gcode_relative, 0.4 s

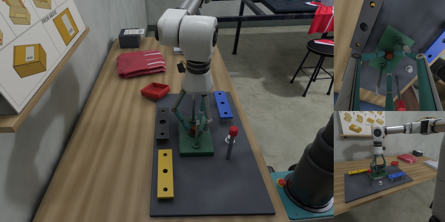R 517 -17 59, 0 0 -100, -100 9 0, 32, tips 0 -22 200, 20 11 200, -19 11 200. Camera 626 473 542, -4 -77 -64, -100 8 -4

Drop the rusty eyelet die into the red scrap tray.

G91 G1 X0.4 Y0.5 Z-2.2 A0.0 B0.0 C0.0 S16.3
M100 (thumb) 0.0 4.4 -1.1
M100 (index) -3.3 -1.5 -0.5
M100 (middle) 3.8 -3.0 -1.0
